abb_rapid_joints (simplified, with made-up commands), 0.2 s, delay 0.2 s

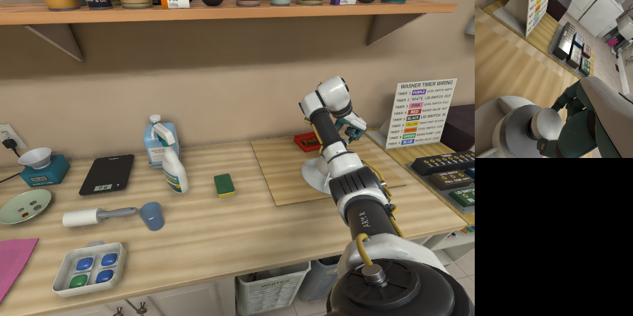R joints 39 52 60 1 -106 82, 356 -726 1089, 0 0 -100, -48 -88 0, 28, tips 15 15 124, 15 71 125, 6 46 62, -10 43 55, -22 42 51. Torso joints 424. Base. Head -35 40. Camera 63 -55 1537, 62 -44 -65, -57 -82 0
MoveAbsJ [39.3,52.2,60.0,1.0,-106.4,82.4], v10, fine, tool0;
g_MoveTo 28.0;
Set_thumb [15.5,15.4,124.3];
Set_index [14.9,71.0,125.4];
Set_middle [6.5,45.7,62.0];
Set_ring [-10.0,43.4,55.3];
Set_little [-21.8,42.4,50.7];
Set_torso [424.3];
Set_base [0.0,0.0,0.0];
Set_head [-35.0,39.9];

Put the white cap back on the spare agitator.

MoveAbsJ [39.0,52.0,59.4,1.2,-105.7,82.6], v20, fine, tool0;
g_MoveTo 12.4;
Set_thumb [17.5,52.4,113.2];
Set_index [20.3,35.3,111.0];
Set_middle [6.5,45.2,62.3];
Set_ring [-10.1,43.4,55.4];
Set_little [-21.9,42.0,50.1];
Set_base [0.0,0.1,0.0];
